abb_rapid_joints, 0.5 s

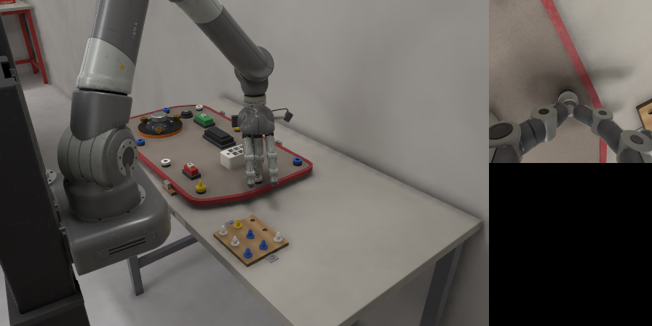R joints -43 25 -28 118 -5 51 111, 487 118 936, -4 -12 -99, -40 -91 13, 4, tips 0 -15 175, 30 101 174, 0 13 177, -30 98 175. Torso joints 762. Base. Camera -52 -757 1516, 43 76 -48, 86 -50 -2
MoveAbsJ [-43.3,25.0,-28.3,118.2,-5.2,51.4,110.6], vmax, fine, tool0;
g_MoveTo 4.4;
Set_thumb [0.0,-14.8,175.1];
Set_index [30.3,100.6,173.6];
Set_middle [0.0,12.9,177.3];
Set_ring [-30.3,98.0,174.7];
Set_torso [761.7];
Set_base [0.0,0.0,0.0];

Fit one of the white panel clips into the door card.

MoveAbsJ [-42.4,27.5,-27.3,118.5,-2.9,48.3,110.6], vmax, fine, tool0;
g_MoveTo 0.0;
Set_thumb [0.0,6.9,164.2];
Set_index [30.3,95.6,175.6];
Set_middle [0.0,-21.1,158.3];
Set_ring [-30.3,95.0,175.7];
